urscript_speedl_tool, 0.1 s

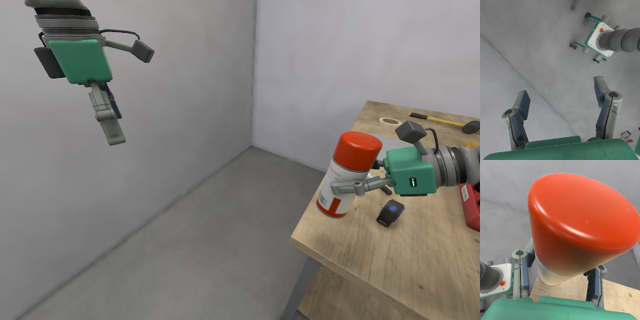R 206 249 285, -76 50 42, 48 1 88, 67. L -227 142 299, 0 100 0, 52 0 -86, 100. Base. Camera 1367, 0 59 81, 100 0 0

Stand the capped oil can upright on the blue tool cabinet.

speedl(in_tool([0.003, -0.001, 0.005, 0.00, 0.00, 0.00]), a=5) # right
rq_move(156) # right
speedl(in_tool([-0.004, -0.004, 0.002, 0.00, 0.00, 0.00]), a=5) # left
rq_move(35) # left
set_base([-0.070, 0.105, 0.40])
